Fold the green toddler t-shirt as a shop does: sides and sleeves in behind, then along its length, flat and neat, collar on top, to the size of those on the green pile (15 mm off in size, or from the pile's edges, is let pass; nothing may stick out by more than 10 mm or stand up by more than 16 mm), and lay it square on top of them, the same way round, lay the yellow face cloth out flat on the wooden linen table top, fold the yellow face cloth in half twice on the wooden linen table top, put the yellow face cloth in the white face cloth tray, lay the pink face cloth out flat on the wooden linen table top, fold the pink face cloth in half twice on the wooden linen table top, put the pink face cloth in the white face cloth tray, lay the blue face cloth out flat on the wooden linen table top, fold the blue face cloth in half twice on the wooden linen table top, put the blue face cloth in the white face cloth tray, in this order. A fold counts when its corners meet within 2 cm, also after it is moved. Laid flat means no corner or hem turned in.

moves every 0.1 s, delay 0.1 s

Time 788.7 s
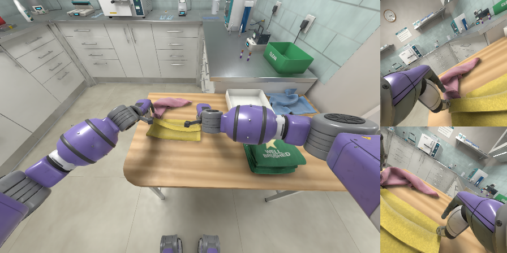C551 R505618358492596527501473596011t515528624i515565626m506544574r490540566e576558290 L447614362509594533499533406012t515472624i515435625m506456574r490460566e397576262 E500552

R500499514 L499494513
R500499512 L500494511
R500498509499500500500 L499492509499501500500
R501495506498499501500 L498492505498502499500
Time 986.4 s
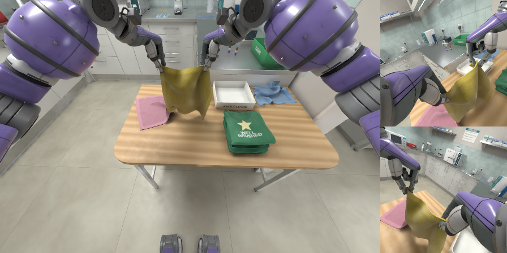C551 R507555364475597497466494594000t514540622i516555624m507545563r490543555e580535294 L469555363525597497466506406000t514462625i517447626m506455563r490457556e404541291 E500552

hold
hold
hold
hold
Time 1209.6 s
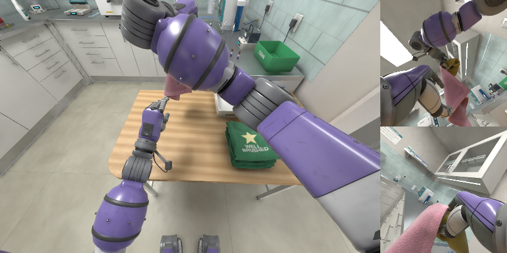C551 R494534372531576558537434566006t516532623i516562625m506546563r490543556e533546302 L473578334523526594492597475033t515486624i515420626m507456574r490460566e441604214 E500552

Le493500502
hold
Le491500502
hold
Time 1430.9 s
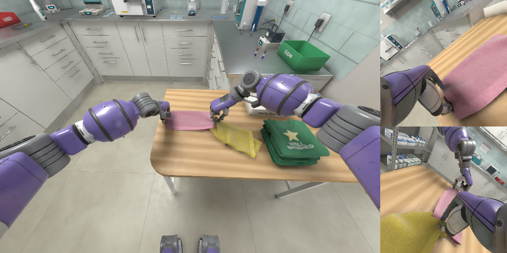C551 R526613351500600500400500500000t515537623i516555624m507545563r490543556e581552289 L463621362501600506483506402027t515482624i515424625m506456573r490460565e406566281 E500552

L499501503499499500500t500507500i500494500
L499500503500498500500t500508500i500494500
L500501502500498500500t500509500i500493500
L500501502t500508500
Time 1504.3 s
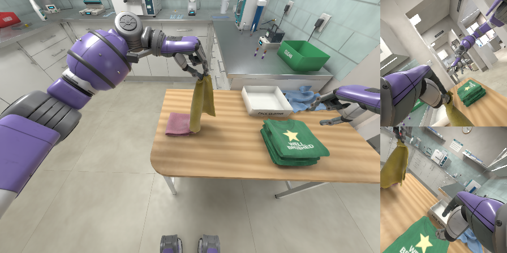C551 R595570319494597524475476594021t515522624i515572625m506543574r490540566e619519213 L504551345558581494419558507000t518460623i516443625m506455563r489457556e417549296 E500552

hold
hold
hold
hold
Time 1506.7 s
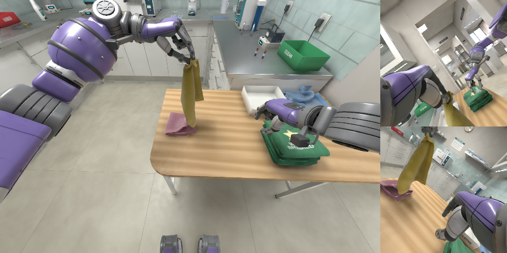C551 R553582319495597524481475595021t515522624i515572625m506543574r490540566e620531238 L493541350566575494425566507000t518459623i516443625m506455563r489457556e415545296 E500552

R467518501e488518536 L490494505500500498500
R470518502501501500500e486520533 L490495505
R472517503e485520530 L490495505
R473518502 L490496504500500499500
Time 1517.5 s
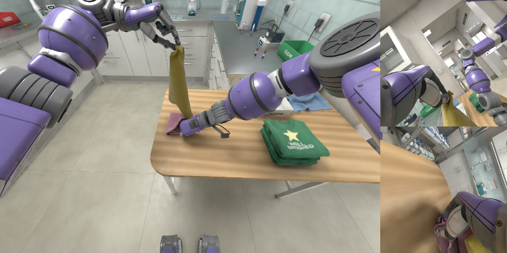C551 R491622339484588544406499467014t515527624i515567625m506544568r490541561e560521302 L482534359569572494428570507000t518459623i516443625m506455563r489457556e419539299 E500552

R501500500498497505500m500500503r500499502e505505499
R502500501497496507500r500500502
R502500501497496507500m500500502
R502500500497496507500e505509499
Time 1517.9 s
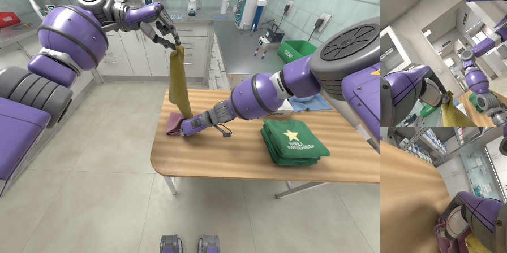C551 R491621339475588541407491463014t514526624i515568625m506543571r490540564e561523302 L482534359569572494428570507000t518459623i516443625m506455563r489457556e419539299 E500552

R502500500498496507500
R502500500498494507500m500500501r500500501e507512498
R503499500497491507500e504514499
R503500500496490507500
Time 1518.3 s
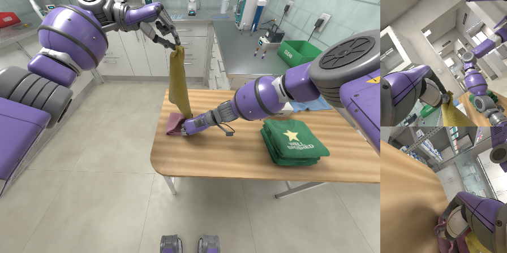C551 R492621338465586536412482457014t514526624i515568625m506543572r490541565e564526302 L482534359569572494428570507000t518459623i516443625m506455563r489457556e419539299 E500552

R503500500497489507500e500517499
R502500500497489507500
R503500500497490506500t501496501i500504501m500500502r500500501e500519498
R502500500498494504500
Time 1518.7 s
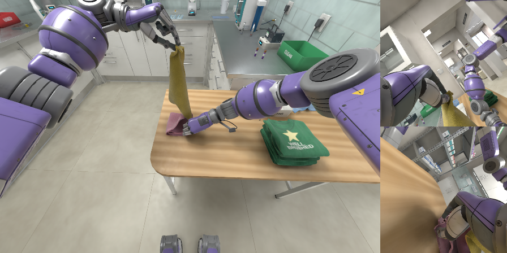C551 R492621338452584526421472445014t514526624i515568625m506543572r490541565e564533301 L482535359569572494428570507000t518459623i516443625m506455563r489457556e419539299 E500552

Rt502495501i500503500
R500501500t503495501
Rt503495501
R500500500t503494501
hold
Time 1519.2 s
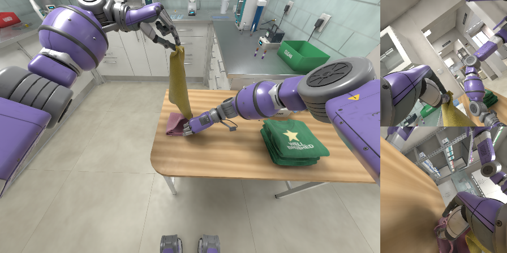C551 R493620337449583523424469443018t514524624i515571625m506543574r490541566e564536301 L482535359569572494428570507000t518459623i516443625m506455563r489457556e419539299 E500552

Rt504495500
Rt504495500
hold
R501500501
R503495501499501501500
R505491500498502502500t503497501e511498497
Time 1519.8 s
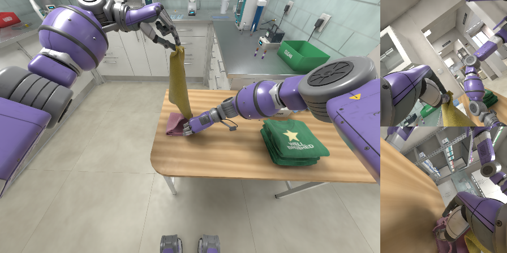C551 R493619338449583523424469443022t516520624i515571625m506543574r490541566e565535301 L482535359569572494429570507000t518459623i516443625m506455563r489457556e419539299 E500552

R506491501497505503500e517503494
R506493501496507505500t499502500e520508492
R506495501494509506500t497503500e520512490
R507496501493510507500i500499500e519512490
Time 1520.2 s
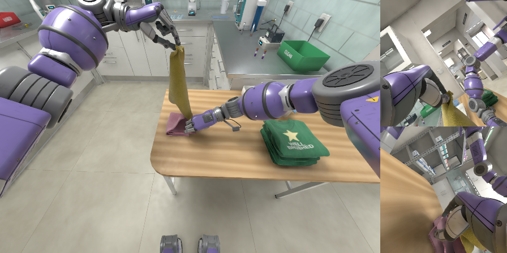C551 R495616338446581523422462450023t517519625i515571625m506543574r490541566e570536299 L482535359569572494428570507000t518459623i516443625m506455563r489457556e419538299 E500552

R508495502493511508500t499506499i501495499m500500499r500500499e518511490
R508496501493511508500t500502500i500499500m500501500r500499500e517511490
R507496502493511508500i500501500
R507497502493512508500r500500501
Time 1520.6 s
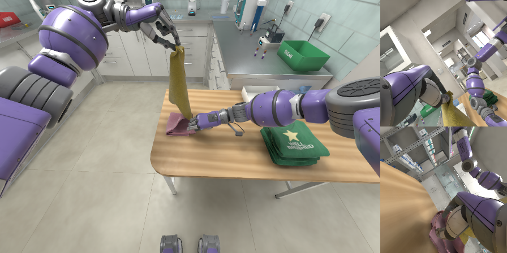C551 R498615338442578523420450467018t515524624i515569625m507543574r490540566e577541295 L482535359569572494428570507000t518459623i516443625m506455563r489457556e419539299 E500552

R507498502493512508500
R507497502493512508500
R507498502492511509500
R506499502492511509500
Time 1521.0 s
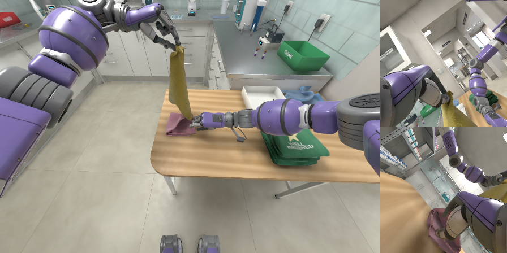C551 R501613339437573526422439486019t515523625i515571625m507544574r490540566e583545290 L482535359569572494429570507000t518459623i516443625m506455563r489457556e419539299 E500552

R505500503493512508500
R504499503493511507500
R504499503494510507500
R503500503494510507500i500499500
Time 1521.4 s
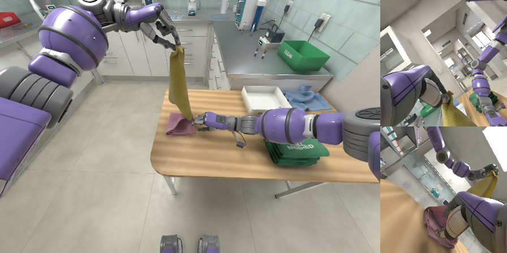C551 R502613341433569528429430504019t515523625i515571625m507544574r490540566e587550286 L482535359569572494428570507000t518459623i516443625m506455563r489457556e419539299 E500552

R502501502495509506500
R501500502495508506500
R501500502496507505500
R501501502496505504500
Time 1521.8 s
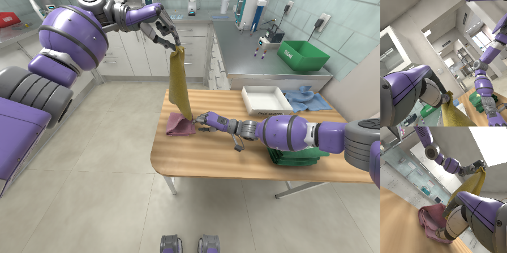C551 R503613342431565532437425518019t515523625i515570625m507544574r490540566e590554282 L482535359569572494428570507000t518459623i516443625m506455563r489457556e419539299 E500552

R501500501498503502500
hold
R500500500
hold
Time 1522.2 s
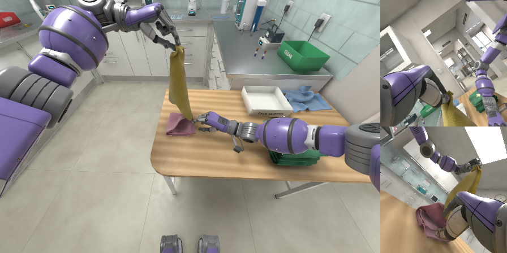C551 R503613342431564533440424523019t515523625i515570625m507544574r490540566e590555281 L482535359569572494428570507000t518459623i516443625m506455563r489457556e419539299 E500552

hold
hold
R499500500
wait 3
R500501501499501500500t500502499 L498499500
R499502503498502500500t500507499i500496500m500500499r500500499 L496499500
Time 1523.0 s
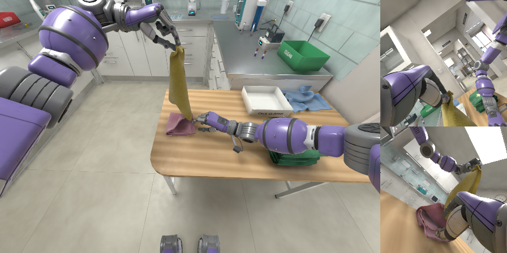C551 R503613342431564533440424522019t515523625i515570625m507544574r490540566e590556281 L482535359569572494428570507000t518459623i516443625m506455563r489457556e419539299 E500552

R498503505498503499500t500503500i500499500m500499500r501500500 L493498500
R497504507498504498500t500502500i500498500 L492498500
R496504508497505498500t501508498i501492498m500500498r500500498 L491497500
R495505508497505499500t500502500i500496500m499500500r499500500 L492498499
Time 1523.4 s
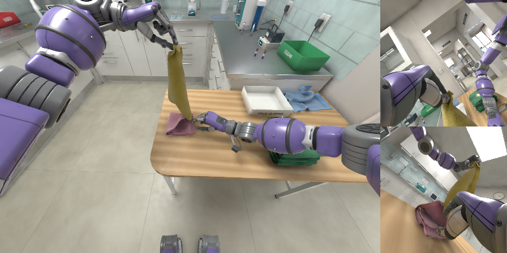C551 R502614344433566534439425528013t515527624i515568625m507543574r491540566e589557281 L480534359569572494429570507000t518459623i516443625m506455563r489457556e418538299 E500552

R494505509t500499500i500501500m500500501 L492498499
R493506508499501500500t500502500i500498500m499500500r500500499e490502508 L492498500
R492504508t499500501i499500501m500500501r500500501 L493498500
R492504506t500502500i500498500r501500500 L495499500
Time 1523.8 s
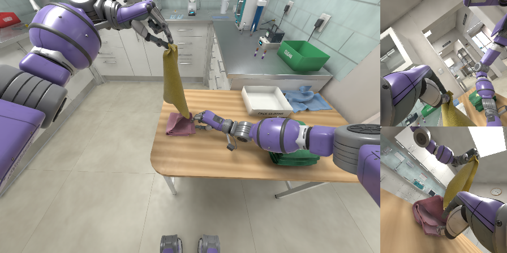C551 R500616348435568535440426532009t516530624i516565625m506543574r490540565e586558283 L477533359569572494429570507000t518459623i516443625m506455563r489457556e417537298 E500552

R495502504t500509498i501491498m500500498r500500499 L497499500
Rt500499500i500499500m500501500r500500501
Rr500500501
hold
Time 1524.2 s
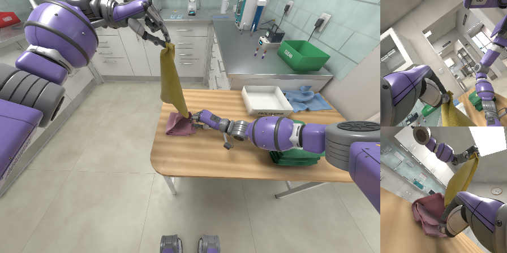C551 R498617349435568534440426532003t515534623i516561625m506544573r490540566e584558284 L475533359569572494429570507000t518459623i516443625m506455563r489457556e417537298 E500552

Rm500500501
hold
hold
R501500500
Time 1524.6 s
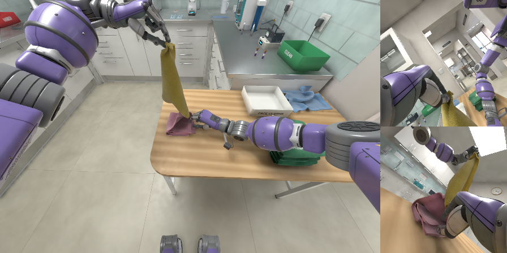C551 R498617349435568534440426532008t515530624i516563625m506544574r490540566e584558284 L475533359569572494428570507000t518459623i516443625m506455563r489457556e417537298 E500552

hold
hold
hold
hold
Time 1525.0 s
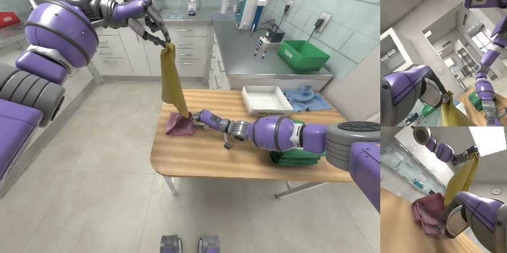C551 R498617349435568534440426532008t515530624i516563625m506544574r490540566e584558284 L475533359569572494428570507000t518459623i516443625m506455563r489457556e417537298 E500552

hold
hold
hold
hold
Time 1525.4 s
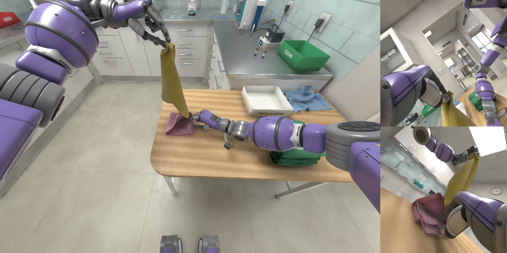C551 R498617349435568534440426532008t515530624i516563625m506544574r490540566e584558284 L475533359569572494428570507000t518459623i516443625m506455563r489457556e417537298 E500552

hold
hold
hold
hold
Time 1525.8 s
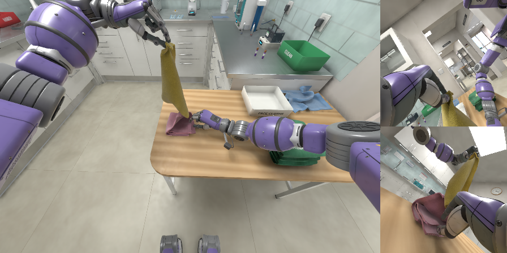C551 R498617349435568534440426532008t515530624i516563625m506544574r490540566e584558284 L475533359569572494428570507000t518459623i516443625m506455563r489457556e417537298 E500552

hold
hold
hold
hold
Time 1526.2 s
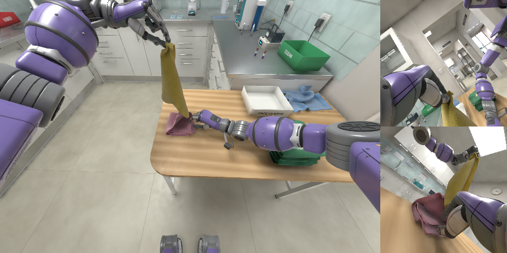C551 R498617349435568534440426532008t515530624i516563625m506544574r490540566e584558284 L475533359569572494428570507000t518459623i516443625m506455563r489457556e417537298 E500552

hold
hold
hold
R499501503500501499500
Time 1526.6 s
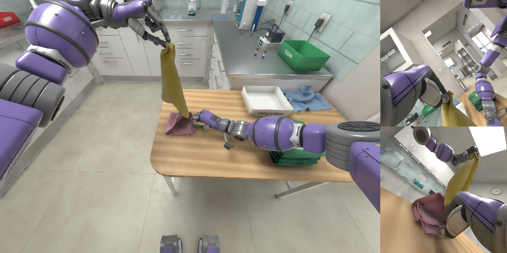C551 R498617349435568534440426532008t515530624i516563625m506544574r490540566e584558284 L475533359569572494428570507000t518459623i516443625m506455563r489457556e417537298 E500552

R499501506499501498500
R498501508
R498501508499500499500
R496502505500500499500
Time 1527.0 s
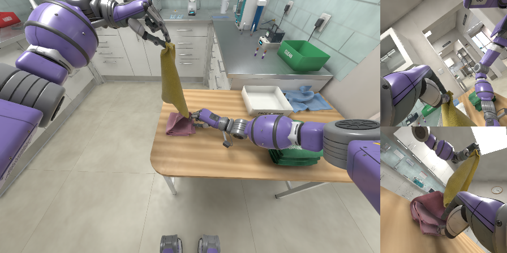C551 R498617352436569534439428533008t515530624i516563625m506544574r490540566e583558285 L475533359569572494428570507000t518459623i516443625m506455563r489457556e417537298 E500552

R493501501
R492500500
R492500500
R491499500
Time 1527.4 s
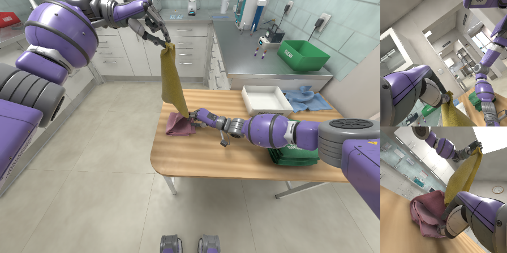C551 R495618352437570534439428533008t515530624i516563625m506544574r490540566e581558286 L475533359569572494428570507000t518459623i516443625m506455563r489457556e417537298 E500552

R491500500
R492500500
R493500499
R495500496
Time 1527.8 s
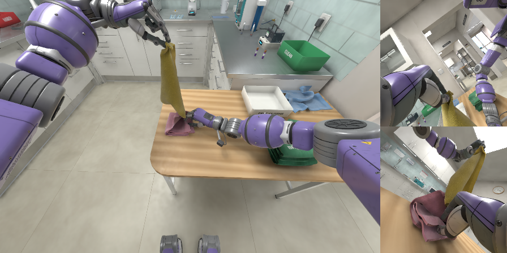C551 R491618352437570534439428533008t515530624i516563625m506544574r490540566e579560287 L475533359569572494428570507000t518459623i516443625m506455563r489457556e417537298 E500552

R497499493
R500500491
R500499490
R499500490
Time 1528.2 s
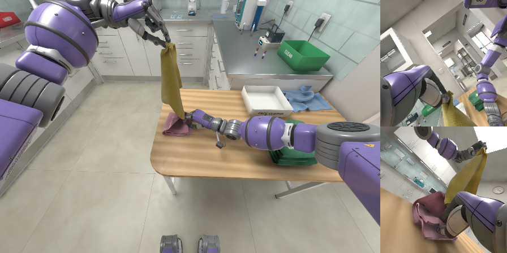C551 R491618349437570534439428533008t515530624i516563625m506544574r490540566e580560286 L475533359569572494428570507000t518459623i516443625m506455563r489457556e417537298 E500552

R500499491
hold
R500500498
hold
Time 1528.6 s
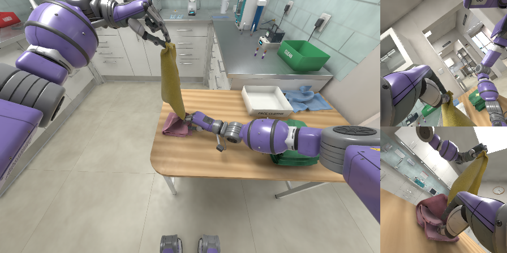C551 R491617347437570535439428533008t515530624i516563625m506544574r490540566e583561284 L475533359569572494428570507000t518459623i516443625m506455563r489457556e417537298 E500552

hold
hold
hold
hold
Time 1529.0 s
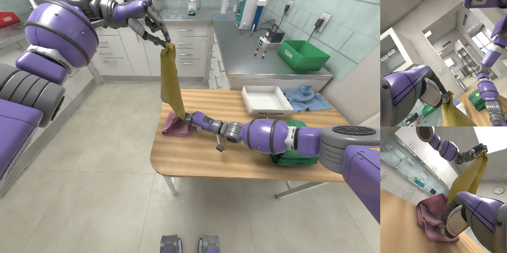C551 R491617347437570534439428533008t515530624i516563625m506544574r490540566e582561284 L475533359569572494428570507000t518459623i516443625m506455563r489457556e417537298 E500552

hold
hold
hold
hold
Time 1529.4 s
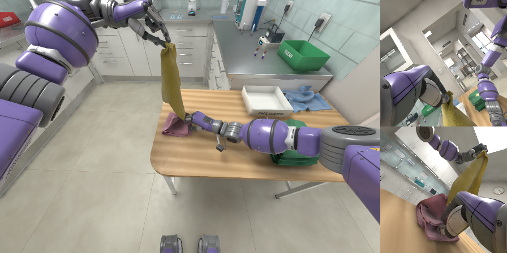C551 R491617347437570534439428533008t515530624i516563625m506544574r490540566e582561284 L475533359569572494428570507000t518459623i516443625m506455563r489457556e417537298 E500552

hold
hold
hold
hold
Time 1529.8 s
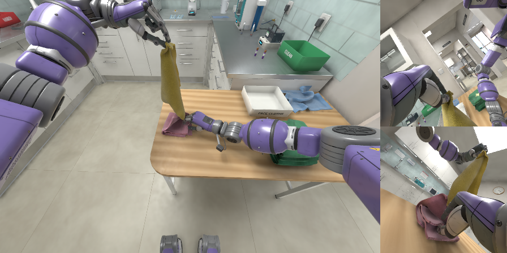C551 R491617347437570534439428533008t515530624i516563625m506544574r490540566e582561284 L475533359569572494428570507000t518459623i516443625m506455563r489457556e417537298 E500552

hold
hold
hold
hold
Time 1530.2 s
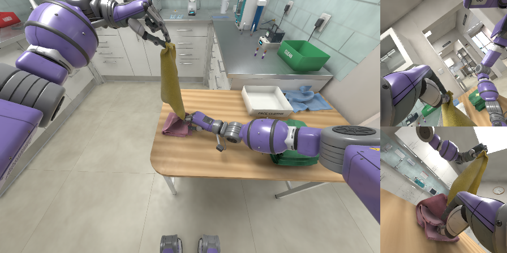C551 R491617347437570534439428533008t515530624i516563625m506544574r490540566e582561284 L475533359569572494428570507000t518459623i516443625m506455563r489457556e417537298 E500552

hold
hold
hold
hold
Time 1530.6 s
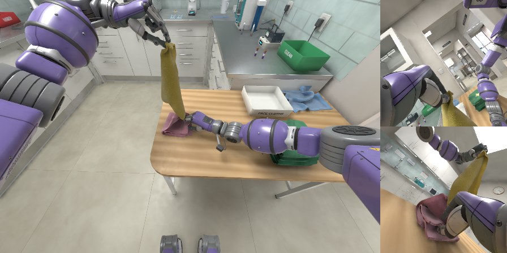C551 R491617347437570534439428533008t515530624i516563625m506544574r490540566e582561284 L475533359569572494428570507000t518459623i516443625m506455563r489457556e417537298 E500552

hold
hold
hold
hold
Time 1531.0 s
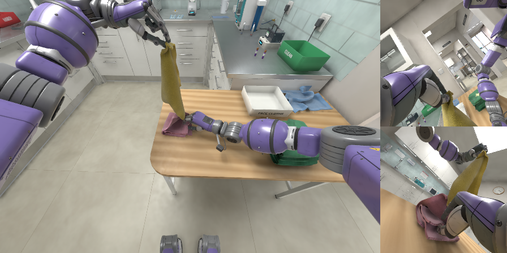C551 R491617347437570534439428533008t515530624i516563625m506544574r490540566e582561284 L475533359569572494428570507000t518459623i516443625m506455563r489457556e417537298 E500552

hold
R500501499t500502500i500498500
Rt500506499i500494499m500500498r500500498
R501501499t500501500i500499500m500499500r499500500
R502501500t500504499i500496499m500500499r500500499
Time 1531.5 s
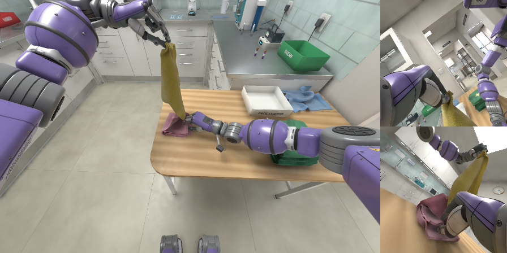C551 R491618346437570534439428533005t515532624i516561625m506544574r490540566e583561284 L475533359569572494428570507000t518459623i516443625m506455563r489457556e417537298 E500552

R502502499t500500501i500500501m500500501r500500501
Rt501500500i500499500
R501501499t501504499i501495499m500500499r500500499
R501501500t501510497i502489496m500500497r500500497
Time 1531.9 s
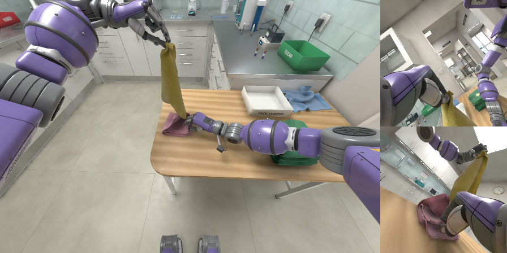C551 R491618346437570534439428533002t515534624i516559626m506543574r490540566e583562283 L475533359569572494428570507000t518459623i516443625m506455563r489457556e417537298 E500552

R501502499t501510497i502490497
R501502499t500507498m500500497r500500497
Rm500500497r500500497
R501501500t500507498m500500497
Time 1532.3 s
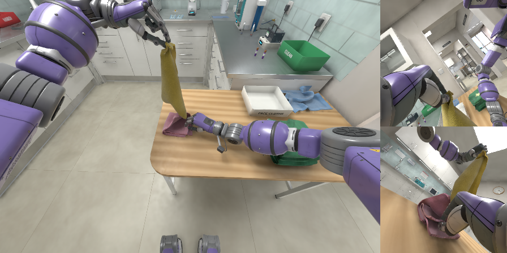C551 R492619346437569534439428533000t516538623i517554624m506544570r490540562e583562283 L475533359569572494428570507000t518459623i516443625m506455563r489457556e417537298 E500552

R501501500i501493497m500500497r500500497
Rm500500497
Rt500507498m500500497r500501497
Rm500500497
